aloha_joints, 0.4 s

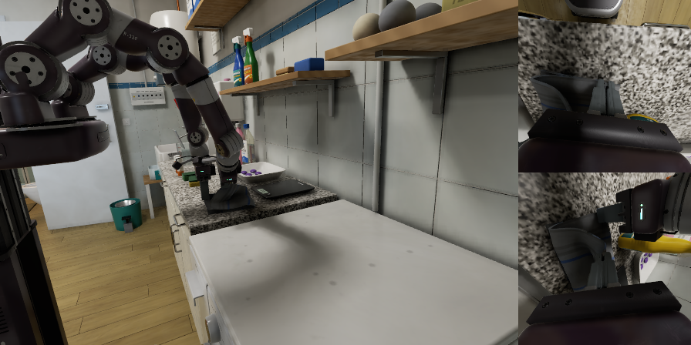R joints -2 47 53 58 78 46 -59, 485 -15 102, 9 70 -70, 8 70 71, 3. L joints -19 57 24 87 -8 12 19, 430 70 44, 1 3 -100, 13 99 3, 6. Torso joints 876. Camera 233 -906 357, 38 89 -24, 91 -41 -6
[-0.328, 0.995, 0.425, 1.513, -0.139, 0.208, 0.329, 0.07, -0.043, 0.813, 0.929, 1.007, 1.355, 0.797, -1.028, 0.03, 0.876]

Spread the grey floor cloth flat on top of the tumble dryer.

[-0.328, 0.983, 0.425, 1.523, -0.136, 0.211, 0.326, 0.17, -0.042, 0.814, 0.929, 1.006, 1.356, 0.799, -1.031, 0.00, 0.876]
